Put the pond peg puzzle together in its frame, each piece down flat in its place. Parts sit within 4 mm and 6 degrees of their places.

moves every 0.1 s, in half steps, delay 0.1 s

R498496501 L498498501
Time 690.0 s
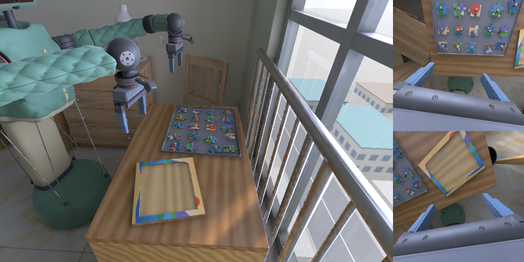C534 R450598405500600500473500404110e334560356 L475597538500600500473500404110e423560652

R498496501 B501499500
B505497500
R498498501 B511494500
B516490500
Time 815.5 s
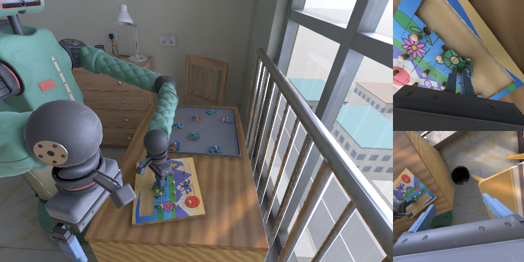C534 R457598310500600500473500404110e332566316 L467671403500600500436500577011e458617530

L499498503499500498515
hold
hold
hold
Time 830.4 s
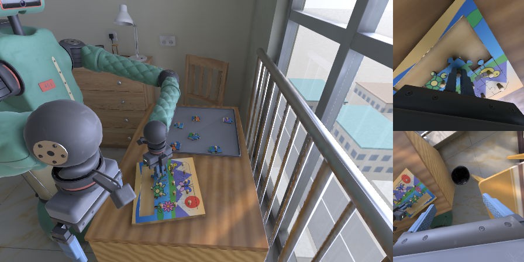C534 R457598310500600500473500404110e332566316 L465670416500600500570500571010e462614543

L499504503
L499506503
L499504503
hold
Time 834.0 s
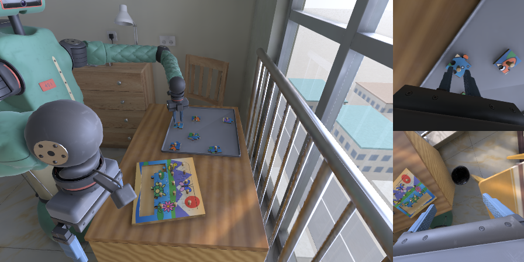C534 R457598311500600500473500404110e332566316 L477666517500600500593500536026e442605638

L500522500
L498522501
L498518501
L499510503
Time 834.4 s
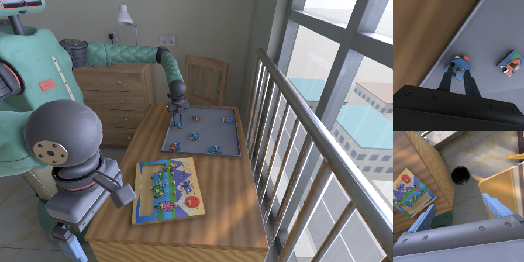C534 R457598310500600500473500404110e332566316 L478671517500600500593500536026e441607638

L499504503500500500474
hold
L498498501
hold
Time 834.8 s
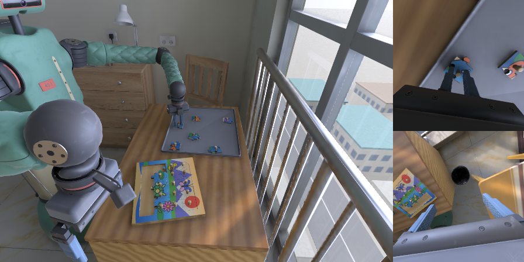C534 R457598310500600500473500404110e332566316 L478672517500600501593500536012e441608637

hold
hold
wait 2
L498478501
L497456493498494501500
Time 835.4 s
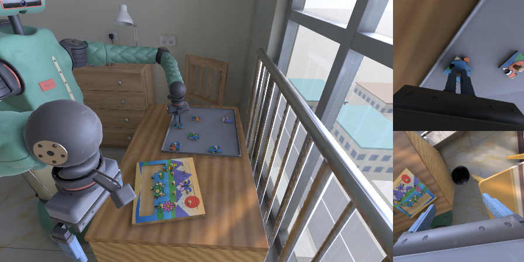C534 R457598310500600500473500404110e332566316 L477672517500600501593500536011e441608637

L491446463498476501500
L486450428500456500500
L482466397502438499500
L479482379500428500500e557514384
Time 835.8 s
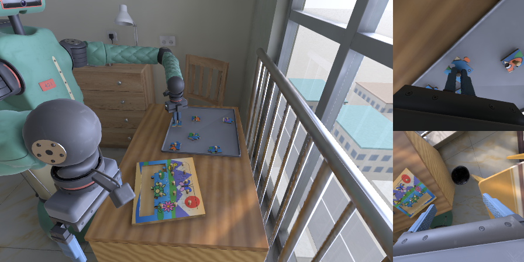C534 R457598310500600500473500404110e332566316 L476662506500600500583500556012e446606631

L476494372500422500500
L476496372499420498500
L475498374499422498500
L474496372497422499500
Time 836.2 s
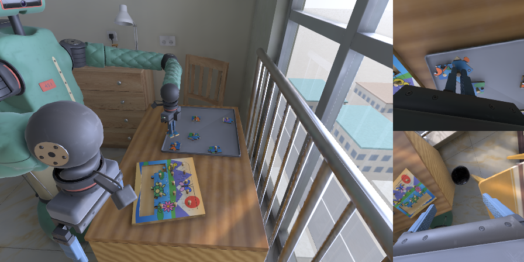C534 R457598310500600500473500404110e332566316 L471661478500600501539499592011e457609607

L477498373498422501500
L476500372500420500500e518522363
L475504374499422498500e510522364
L478506382499428498500e502522372
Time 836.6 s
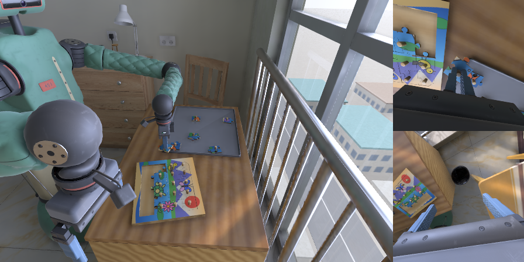C534 R457598310500600500473500404110e332566316 L466661449500600501481499598011e462614579

L482508402497440499500
L485506426497452499500
L490504459500470500500
L495502483500488500500
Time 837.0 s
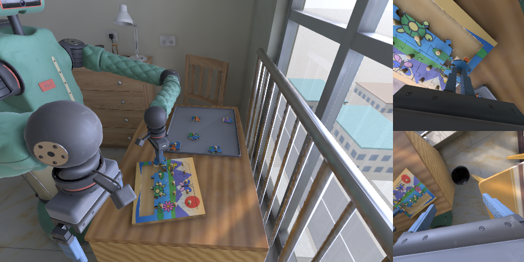C534 R457598310500600500473500404110e332566316 L463663430500600500443500582011e462618557

hold
hold
L499496503500498500500
hold
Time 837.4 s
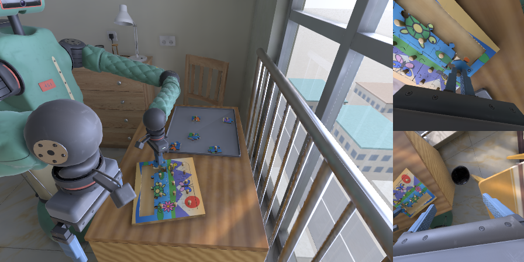C534 R457598311500600500473500404110e332566316 L462664428500600500441500581011e462619554

hold
L499498503
L499506503499500503500
L497516503498498505500
L497518503
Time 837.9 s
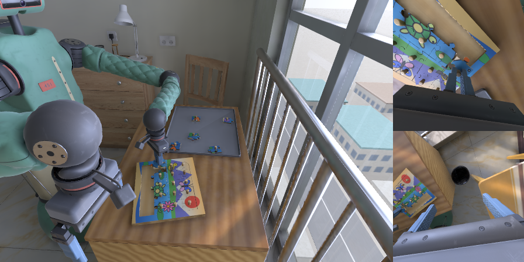C534 R457598310500600500473500404110e332566316 L462665428499600500440499580011e462619554

L499514503
L499508503
L498502501
L498498501
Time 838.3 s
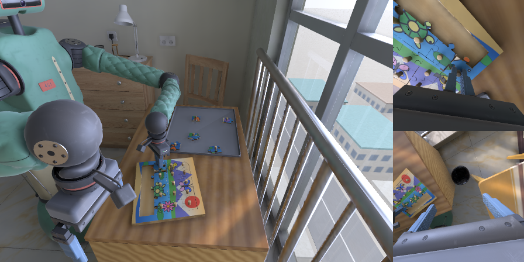C534 R457598310500600500473500404110e332566316 L462668428498600500440499580011e461622555

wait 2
L499498503
hold
L499502503
L499504503
